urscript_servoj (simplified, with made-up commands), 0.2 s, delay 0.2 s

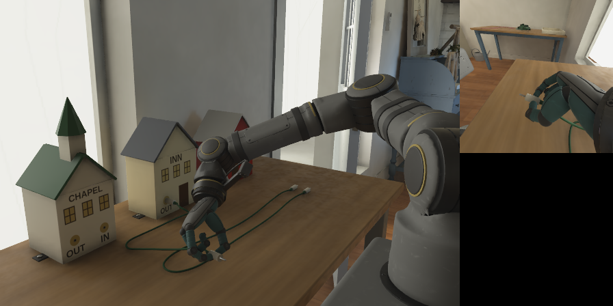R joints 58 77 67 95 -22 71 -50, 389 63 820, -62 18 -76, 28 96 0, 3, tips 15 26 90, 16 46 92, 6 38 53. Torso joints 505. Base. Camera 13 549 1181, 56 -79 -27, -82 -58 0
servoj([1.0048, 1.3504, 1.1746, 1.6508, -0.3768, 1.2330, -0.8730])
rq_move(246)
set_thumb([0.015, 0.026, 0.090])
set_index([0.016, 0.046, 0.092])
set_middle([0.006, 0.038, 0.053])
set_torso([0.505])
set_base([0.000, 0.000, 0.0000])

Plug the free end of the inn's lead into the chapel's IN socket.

servoj([1.1826, 1.2599, 1.2057, 1.8330, -0.2890, 0.9305, -0.6969])
rq_move(255)
set_thumb([0.015, 0.033, 0.086])
set_index([0.018, 0.035, 0.084])
set_base([0.000, 0.000, 0.0001])
